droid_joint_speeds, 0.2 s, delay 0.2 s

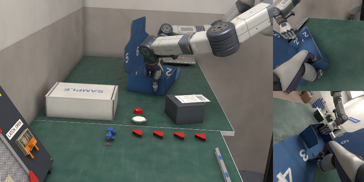R joints 23 37 -26 83 87 -64 -89, 556 -212 49, 32 18 -93, 0 98 19, 0, tips 8 44 121, 17 53 126, 6 45 63, -10 43 56, -22 42 51. L joints 59 24 -78 65 96 -67 -75, 553 77 29, 3 10 -99, 28 95 11, 4, tips 17 -36 122, 22 -55 125, 4 -56 123, -12 -61 121, -28 -55 109. Torso joints 771. Camera 615 1524 520, 2 -94 -33, -100 -3 5

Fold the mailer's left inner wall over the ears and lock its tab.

[-0.24, -0.05, -0.02, 0.42, -0.82, 0.46, 1.10, 1.00, 0.002, 0.002, -0.008, 0.000, 0.000, 0.000, 0.000, 0.000, 0.000, 0.000, 0.000, 0.000, 0.000, 0.000, 0.000, 0.00, 0.00, 0.00, -0.01, 0.00, 0.00, 0.00, 1.00, 0.000, 0.006, 0.005, 0.001, -0.005, 0.006, -0.001, -0.001, 0.006, 0.000, 0.000, 0.000, 0.000, 0.000, 0.000, 0.000]
